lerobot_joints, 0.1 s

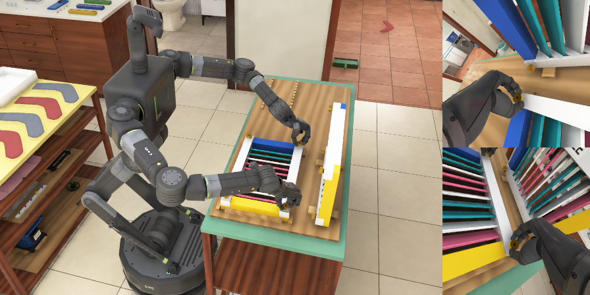R joints 78 39 -82 70 92 -50 -21, 611 -190 78, 0 0 -100, 68 73 0, 17, tips 15 32 124, 24 64 125, 6 64 125, -10 40 63, -21 40 57. L joints 79 27 -86 78 41 -87 94, 610 191 77, 0 0 -100, -76 -65 0, 17, tips 17 -31 124, 23 -63 125, 5 -63 125, -9 -40 63, -21 -39 57. Torso joints 291. Base. Camera 703 -1221 1171, -24 74 -63, 96 28 -3
{"right_j1.pos": 77.7, "right_j2.pos": 39.0, "right_j3.pos": -82.2, "right_j4.pos": 70.5, "right_j5.pos": 92.2, "right_j6.pos": -49.5, "right_j7.pos": -21.2, "right_grip.pos": 18, "right_thumb_x.pos": 14.8, "right_thumb_y.pos": 31.9, "right_thumb_z.pos": 123.8, "right_index_x.pos": 24.1, "right_index_y.pos": 64.4, "right_index_z.pos": 125.5, "right_middle_x.pos": 5.9, "right_middle_y.pos": 63.9, "right_middle_z.pos": 124.5, "right_ring_x.pos": -9.8, "right_ring_y.pos": 40.0, "right_ring_z.pos": 62.9, "right_little_x.pos": -20.9, "right_little_y.pos": 39.6, "right_little_z.pos": 56.8, "left_j1.pos": 78.6, "left_j2.pos": 27.4, "left_j3.pos": -85.6, "left_j4.pos": 78.2, "left_j5.pos": 41.2, "left_j6.pos": -87.4, "left_j7.pos": 93.8, "left_grip.pos": 18, "left_thumb_x.pos": 17.1, "left_thumb_y.pos": -31.0, "left_thumb_z.pos": 123.7, "left_index_x.pos": 23.4, "left_index_y.pos": -62.8, "left_index_z.pos": 125.0, "left_middle_x.pos": 5.4, "left_middle_y.pos": -63.4, "left_middle_z.pos": 125.0, "left_ring_x.pos": -9.5, "left_ring_y.pos": -40.2, "left_ring_z.pos": 63.2, "left_little_x.pos": -20.8, "left_little_y.pos": -39.3, "left_little_z.pos": 56.9, "t1.pos": 291.4, "forward.pos": 0.0, "left.pos": 0.0, "turn_left.pos": 0.0}

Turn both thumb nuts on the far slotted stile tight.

{"right_j1.pos": 79.0, "right_j2.pos": 40.7, "right_j3.pos": -85.8, "right_j4.pos": 79.2, "right_j5.pos": 71.7, "right_j6.pos": -47.6, "right_j7.pos": 15.5, "right_grip.pos": 2, "right_thumb_x.pos": 17.6, "right_thumb_y.pos": 49.5, "right_thumb_z.pos": 117.3, "right_index_x.pos": 22.0, "right_index_y.pos": 53.4, "right_index_z.pos": 122.0, "right_middle_x.pos": 5.6, "right_middle_y.pos": 55.9, "right_middle_z.pos": 121.3, "right_ring_x.pos": -9.8, "right_ring_y.pos": 40.2, "right_ring_z.pos": 60.7, "right_little_x.pos": -20.7, "right_little_y.pos": 40.1, "right_little_z.pos": 54.7, "left_j1.pos": 78.6, "left_j2.pos": 33.6, "left_j3.pos": -86.0, "left_j4.pos": 83.8, "left_j5.pos": 42.6, "left_j6.pos": -74.9, "left_j7.pos": 78.0, "left_grip.pos": 2, "left_thumb_x.pos": 17.1, "left_thumb_y.pos": -52.0, "left_thumb_z.pos": 116.2, "left_index_x.pos": 21.6, "left_index_y.pos": -51.2, "left_index_z.pos": 121.1, "left_middle_x.pos": 5.3, "left_middle_y.pos": -53.2, "left_middle_z.pos": 120.6, "left_ring_x.pos": -9.5, "left_ring_y.pos": -40.3, "left_ring_z.pos": 60.9, "left_little_x.pos": -20.3, "left_little_y.pos": -39.3, "left_little_z.pos": 54.9, "t1.pos": 291.1, "forward.pos": 0.0, "left.pos": 0.1, "turn_left.pos": 0.0}
